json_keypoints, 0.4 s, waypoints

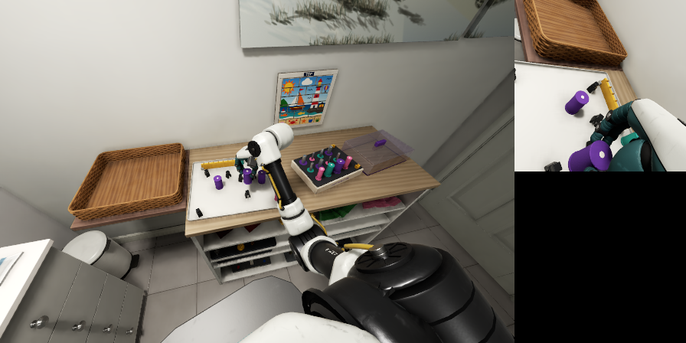R 498 -235 140, 0 0 -100, 89 46 0, 27, tips 15 26 124, 23 67 125, 6 68 125, -10 40 59, -21 40 53. Base. Head -29 46. Camera 68 -41 641, 60 -33 -73, -48 -88 1
{"arm": {"points": [497.4, -234.7, 259.5, 476.8, -245.5, 139.5, 518.9, -223.7, 139.6], "thumb": [15.2, 25.5, 124.0], "index": [23.5, 67.4, 125.2], "middle": [6.3, 68.5, 125.4], "ring": [-9.6, 40.0, 58.6], "little": [-21.3, 40.1, 53.5]}, "base": [0.0, 0.0, 0.000], "head": [-0.499, 0.800]}

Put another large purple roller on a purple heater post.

{"arm": {"points": [500.9, -342.9, 277.8, 486.5, -350.0, 157.8, 515.4, -335.0, 157.8], "thumb": [15.2, 36.5, 122.0], "index": [22.8, 62.7, 124.2], "middle": [6.3, 62.9, 124.0], "ring": [-9.6, 41.0, 56.6], "little": [-21.3, 41.1, 51.5]}}
